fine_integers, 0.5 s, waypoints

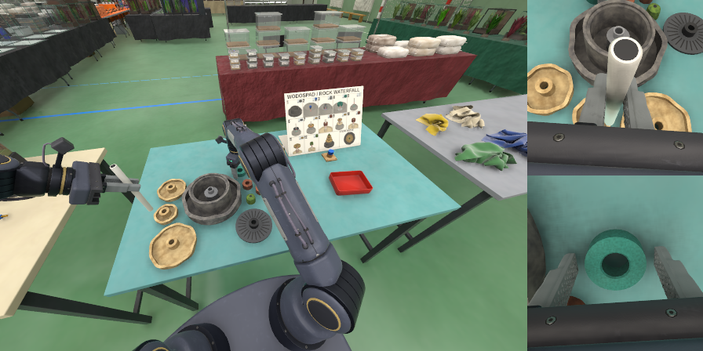R 628 -138 19, 0 0 -100, 72 -70 0, 74. L 477 195 225, 19 -74 -64, -97 -25 0, 15. Base. Head -21 47. Camera 47 -28 606, 63 -25 -73, -37 -93 0
62812,-13760,1863,28886,12245,1,7362,47676,19483,22488,19428,-15003,9047,1477,0,0,0,-3747,8199

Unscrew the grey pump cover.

61472,-11981,11057,28885,12237,18,7362,47679,19452,22504,19434,-15010,9053,142,7,11,-1,-3742,8199
